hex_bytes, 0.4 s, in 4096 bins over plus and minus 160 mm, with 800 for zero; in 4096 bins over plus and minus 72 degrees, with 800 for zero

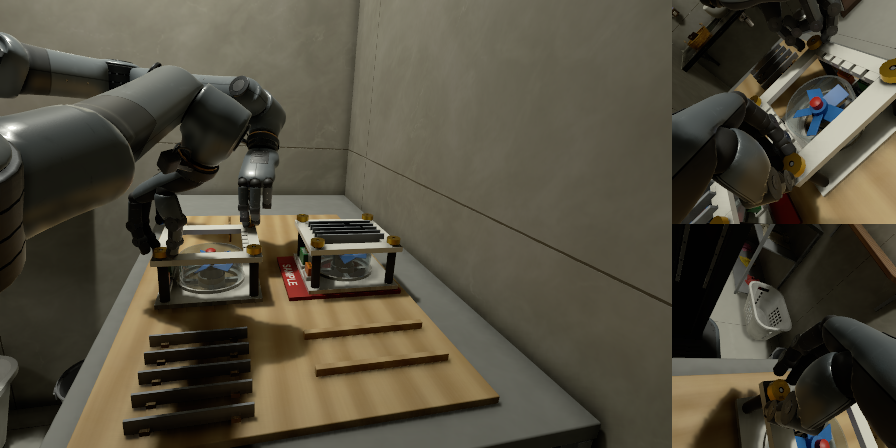R -256 235 561, 0 100 1, -92 0 38, 28, tips 17 25 124, 26 69 125, 6 69 124, -13 40 67. L -153 236 738, 0 100 1, -9 -1 100, 8, tips 11 -34 122, 25 -63 125, 6 -54 124, -14 -43 56. Base. Camera 1171, 2 31 95, 100 -7 0

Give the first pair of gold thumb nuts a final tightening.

80480080C7FC80A7F4F977FE8438007F37A78018007DE802800800800800800800800800800FF08177FD801800800800800800800800800800800800800
